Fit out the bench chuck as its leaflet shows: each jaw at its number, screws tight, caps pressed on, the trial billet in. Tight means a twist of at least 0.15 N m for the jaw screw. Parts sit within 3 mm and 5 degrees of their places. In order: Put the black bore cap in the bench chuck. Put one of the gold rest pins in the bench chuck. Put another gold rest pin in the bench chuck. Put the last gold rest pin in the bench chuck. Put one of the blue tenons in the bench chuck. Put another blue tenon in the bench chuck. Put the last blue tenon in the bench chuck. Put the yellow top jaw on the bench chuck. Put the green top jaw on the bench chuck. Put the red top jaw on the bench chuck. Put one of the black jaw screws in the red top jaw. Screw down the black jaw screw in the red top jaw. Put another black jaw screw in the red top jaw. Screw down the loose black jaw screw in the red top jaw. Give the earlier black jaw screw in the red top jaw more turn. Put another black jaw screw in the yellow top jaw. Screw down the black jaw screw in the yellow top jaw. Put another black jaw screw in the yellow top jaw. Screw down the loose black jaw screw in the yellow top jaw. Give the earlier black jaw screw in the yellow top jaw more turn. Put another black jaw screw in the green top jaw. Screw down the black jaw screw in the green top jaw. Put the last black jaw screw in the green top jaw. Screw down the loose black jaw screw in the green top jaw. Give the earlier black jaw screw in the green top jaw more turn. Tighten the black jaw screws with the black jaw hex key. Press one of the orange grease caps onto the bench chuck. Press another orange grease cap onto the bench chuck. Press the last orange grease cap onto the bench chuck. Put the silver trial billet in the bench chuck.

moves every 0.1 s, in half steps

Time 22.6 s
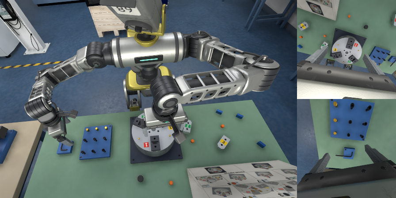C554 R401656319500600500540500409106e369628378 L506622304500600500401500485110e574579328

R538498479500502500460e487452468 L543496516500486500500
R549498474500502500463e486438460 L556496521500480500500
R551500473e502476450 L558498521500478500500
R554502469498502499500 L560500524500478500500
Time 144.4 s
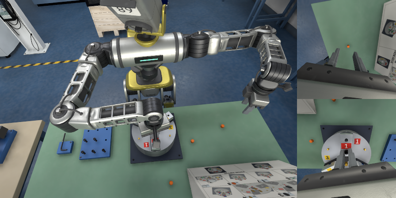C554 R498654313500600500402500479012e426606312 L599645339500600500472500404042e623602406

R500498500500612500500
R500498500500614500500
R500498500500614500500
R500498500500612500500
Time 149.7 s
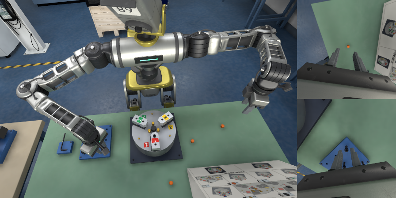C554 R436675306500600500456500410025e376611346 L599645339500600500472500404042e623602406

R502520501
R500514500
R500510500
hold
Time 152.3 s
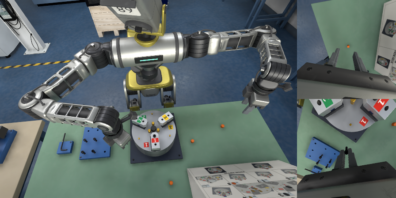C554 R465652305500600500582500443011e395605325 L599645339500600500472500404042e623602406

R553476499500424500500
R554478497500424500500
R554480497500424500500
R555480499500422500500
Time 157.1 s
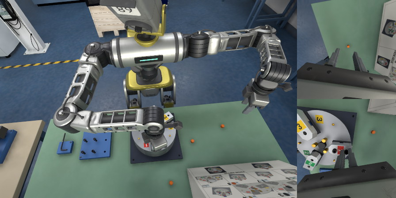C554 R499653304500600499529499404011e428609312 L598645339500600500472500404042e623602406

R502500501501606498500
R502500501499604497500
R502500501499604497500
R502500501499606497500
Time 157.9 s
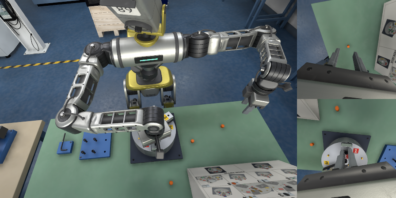C554 R499653304500600499405500470011e428611312 L598645339500600500472500404042e623602406

R501500498498606499500
R501500498500606500500
R501500498501606498500
R501500498499606497500
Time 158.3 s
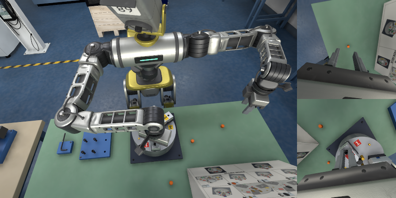C554 R499654304500600499411501546011e428610312 L599645339500600500472500404042e623602406

R501500498498604499500
R500500500501604498500
R500500500501598498500
R500500500500562500500
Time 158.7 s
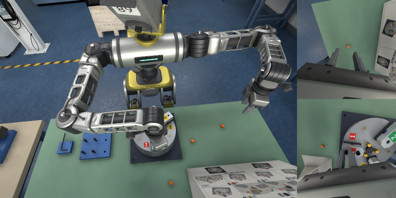C554 R499654304500600499464501593011e428611312 L599645339500600500472500404042e623602406

R500500500500524500500
hold
hold
R500500500500498500510
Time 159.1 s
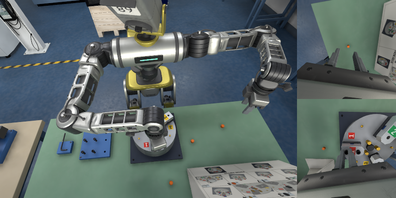C554 R499654304500600499468501595012e428612312 L599645339500600500472500404042e623602406

R500500500500498500508
hold
hold
R500500500500498500500
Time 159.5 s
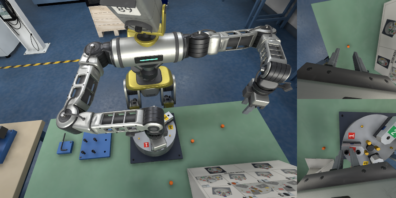C554 R499654304500600499467501594019e428612312 L599645339500600500472500404042e623602406

R500500500500486500500
R500502500502466501500
R500502500502434501500
R500500500502408501500
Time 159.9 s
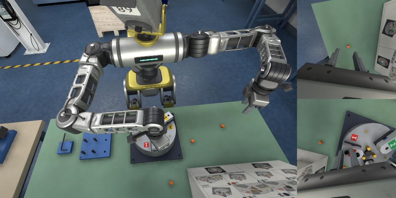C554 R499654304500600500436500577019e428611312 L599645339500600500472500404042e623602406

R500500500500396500500
R500500500500394500500
R500500500500394500500
R500500500500394500500
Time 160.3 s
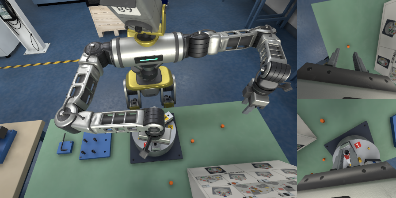C554 R499654304500600500400500510019e428610312 L599645339500600500472500404042e623602406

R500500500500392500500
R500500500500392500500
R500500500500394500500
R500500500500394500500
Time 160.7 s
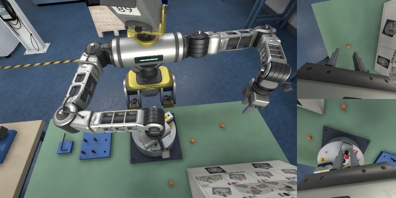C554 R499654304500600500423500436019e428608312 L599645339500600500472500404042e623602406

R500500500500392500500
R500500500500392500500
R500500500500394500500
R500500500502394501500
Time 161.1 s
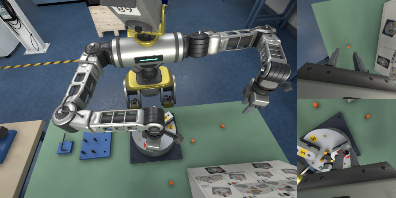C554 R499654304500600500492500400019e428607312 L599645339500600500472500404042e623602406

R498500499502394501500
R500500500500392500500
R500500500500392500500
R500500500500394500500
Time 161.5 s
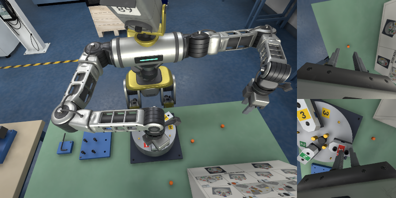C554 R499654304500600500566500425019e428606312 L599645339500600500472500404042e623602406

R500500500502394501500
R500500500502394501500
R500500500500392500500
R500500500501392498500
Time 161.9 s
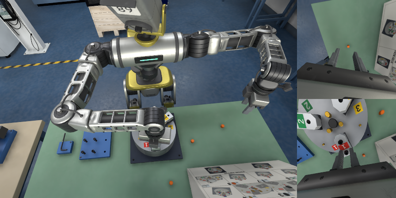C554 R499654304500600500600500494019e428605312 L599645339500600500472500404042e623602406

R500498500500394500500
R500498500500394500500
R500500500500392500500
R498502499500398500500
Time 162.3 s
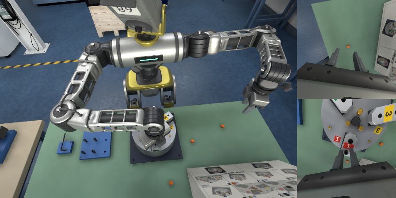C554 R499654304500600500575500567019e427604312 L599645339500600500472500404042e623602406

R500500500500422500500
R500500500500450500500
R500500500500476500500
hold
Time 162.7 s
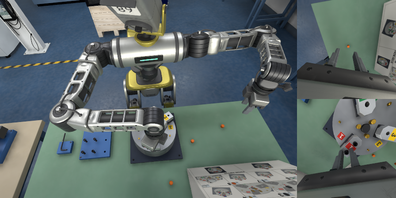C554 R499654304500600500550500587019e427604312 L599645339500600500472500404042e623602406

hold
R500500500500500500480
hold
hold
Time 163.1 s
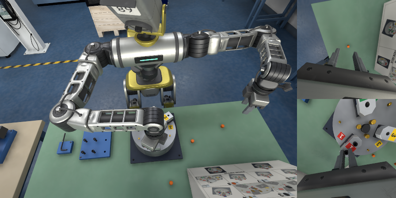C554 R499654304500600500550500587012e427604312 L599645339500600500472500404042e623602406

hold
R500500500500508500500
R500500500500546500500
R500500500500588500500
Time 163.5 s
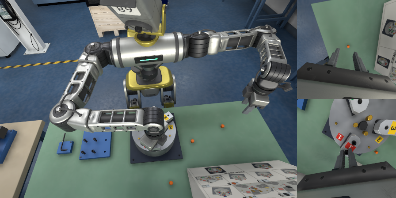C554 R499654304500600500568500573012e427604312 L599645339500600500472500404042e623602406

R500500500500608500500
R500500500500612500500
R500500500500614500500
R500500500500614500500
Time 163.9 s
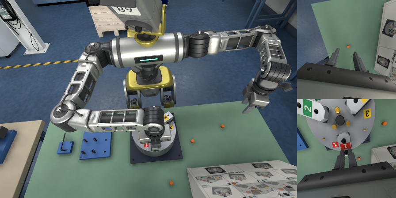C554 R499654304500600500600500499012e427605312 L599645339500600500472500404042e623602406

R500500500500612500500
R500500500500612500500
R500500500500614500500
R500500500500614500500
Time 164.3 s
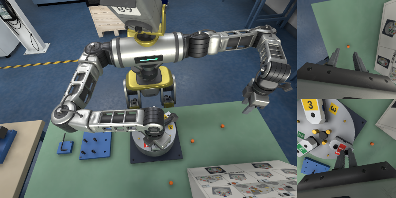C554 R499654304500600500566500425012e428606312 L599645339500600500472500404042e623602406

R500500500500612500500
R500500500500612500500
R500500500500614500500
R500500500500614500500
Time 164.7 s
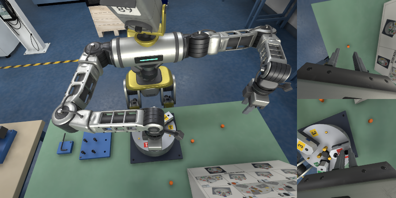C554 R499654304500600500488500401012e428607312 L599645339500600500472500404042e623602406

R500500500500612500500
R500500500500612500500
R500500500500614500500
R500500500500614500500
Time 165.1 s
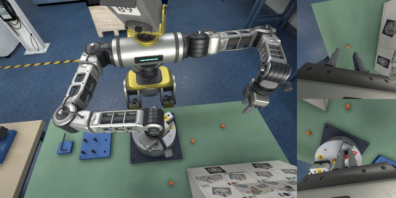C554 R499654304500600500418500442012e428608312 L599645339500600500472500404042e623602406

R500500500500612500500
R500498500500612500500
R500498500499614502500
R500498500499614502500
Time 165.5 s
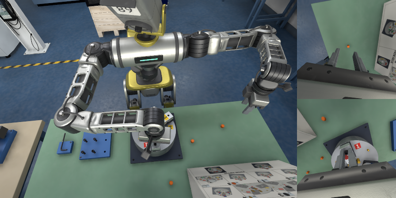C554 R499654304500600500402500522012e428609312 L599645339500600500472500404042e623602406

R500498500500612500500
R500498500500612500500
R500498500498614499500
R502498501498606499500
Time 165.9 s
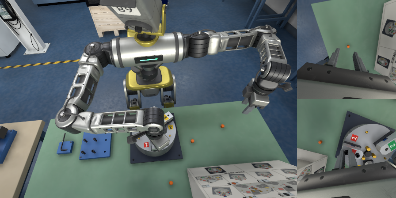C554 R499654304500600500451500587012e428611312 L599645339500600500472500404042e623602406

R502498501500566500500
R502498501500524500500
hold
hold
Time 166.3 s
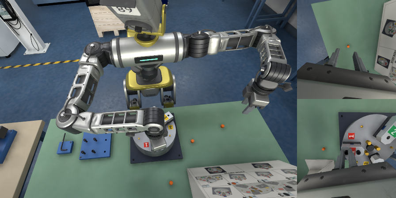C554 R499654304500600500469500595012e428611312 L598645339500600500472500404042e623602406

R500498500500500500510
R500498500500500500508
R500500500
hold
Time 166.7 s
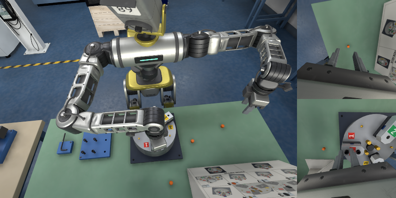C554 R499654304500600500469500595020e429611312 L599645339500600500472500404042e623602406

R500502500500492500500
R500500500500454500500
R500500500500414500500
R500500500502394501500
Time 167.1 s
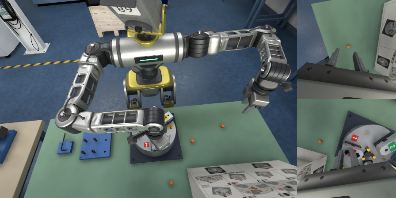C554 R499654304500600500432500573020e428610312 L599645339500600500472500404042e623602406

R500500500502390501500
R500500500500390500500
R500500500500392500500
R500500500500390500500
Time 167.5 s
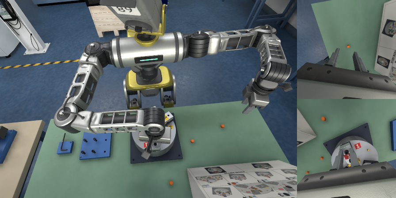C554 R499654304500600500400500502020e428609312 L599645339500600500472500404042e623602406

R500500500500390500500
R500500500500390500500
R500500500500390500500
R500500500502390501500
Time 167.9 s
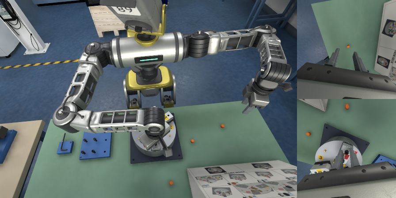C554 R499654304500600500431500428020e428607312 L599645339500600500472500404042e623602406

R500500500502392501500
R500500500501392498500
R500500500501390498500
R498500499500390500500
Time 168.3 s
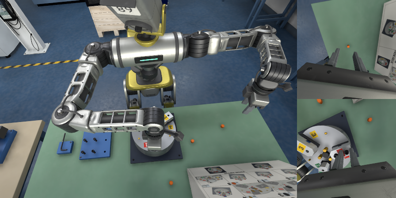C554 R499654304500600500504500400020e428607312 L598645339500600500472500404042e623602406

R500500500500390500500
R500500500500390500500
R500500500500390500500
R500500500500390500500
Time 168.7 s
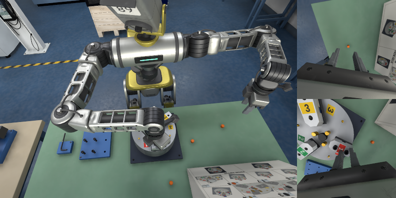C554 R499654304500600500576500435020e428606312 L599645339500600500472500404042e623602406

R500500500500390500500
R500500500500390500500
R500498500500392500500
R500498500500392500500
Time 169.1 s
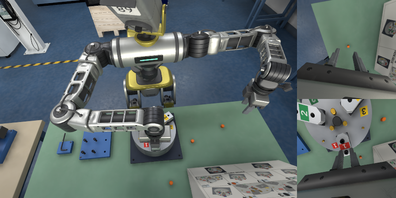C554 R499654304501600500600499510020e427605312 L599645339500600500472500404042e623602406

R500500500499396502500
R500502500499420502500
R500500500502448501500
R500500500502474501500
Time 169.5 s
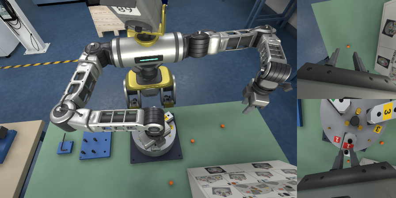C554 R499654304500600500581500558020e428604312 L599645339500600500472500404042e623602406

R500500500500492500500
hold
R500500500500502500480
hold
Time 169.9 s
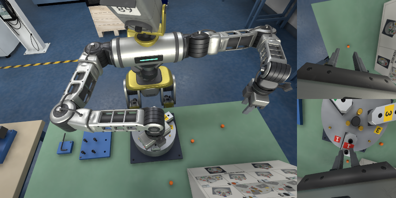C554 R499654304500600500581500559020e428604312 L599645339500600500472500404042e623602406

R500500500500500500500
hold
hold
hold
hold
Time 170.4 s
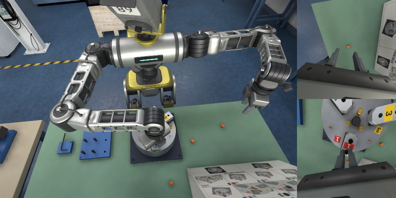C554 R499654304500600500581500559011e428604312 L599645339500600500472500404042e623602406

hold
R500500500500508500500
R500500500500546500500
R500500500500588500500
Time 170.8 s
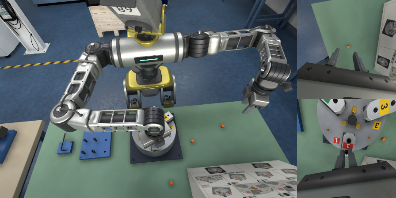C554 R499654304500600500592500539011e428604312 L599645339500600500472500404042e623602406

R500500500500608500500
R500500500500612500500
R500500500500614500500
R500500500498614499500
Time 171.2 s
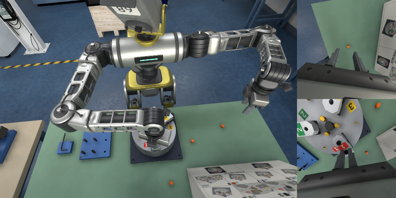C554 R499654304500600500591500458011e428605312 L599645339500600500472500404042e623602406

R500500500498612499500
R500500500500612500500
R500500500500614500500
R500500500500614500500
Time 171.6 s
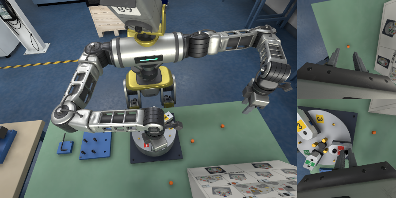C554 R499654304500600500529500404011e428606312 L599645339500600500472500404042e623602406

R500500500500612500500
R500500500500612500500
R500500500500614500500
R500500500500614500500
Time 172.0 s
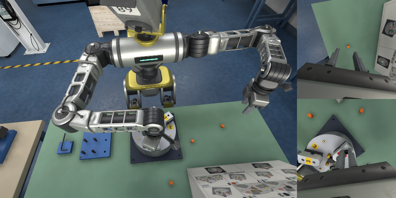C554 R499654304500600500449500414011e428607312 L599645339500600500472500404042e623602406

R500500500500612500500
R500500500500612500500
R500500500499614502500
R500500500499614502500
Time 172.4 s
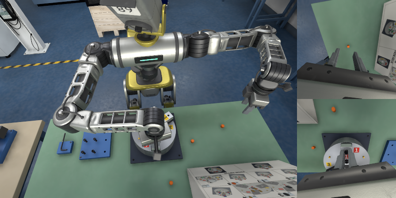C554 R499654304500600500402500481011e428608312 L599645339500600500472500404042e623602406

R500500500498612499500
R500500500498612499500
R500500500500614500500
R500500500500614500500
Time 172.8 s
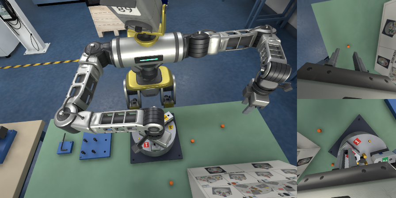C554 R499654304500600500420500560011e428609312 L599645339500600500472500404042e623602406

R500498500500612500500
R500498500500604500500
R500498500500566500500
R500498500500526500500
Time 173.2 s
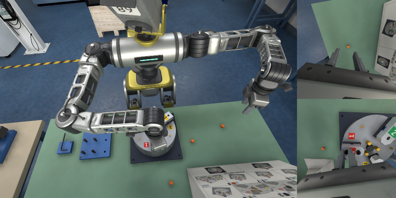C554 R499654304500600500468500595011e428611312 L599645339500600500472500404042e623602406

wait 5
R500496500
hold
hold
R500496500500500500510
R500496500500500500508
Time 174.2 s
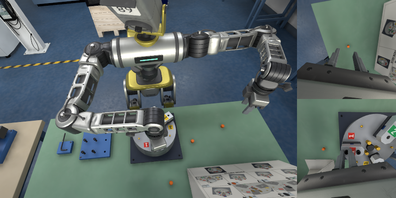C554 R499654304500600500469500595013e428611312 L599645339500600500472500404042e623602406

hold
hold
R500502500500476500500
R500502500500436500500
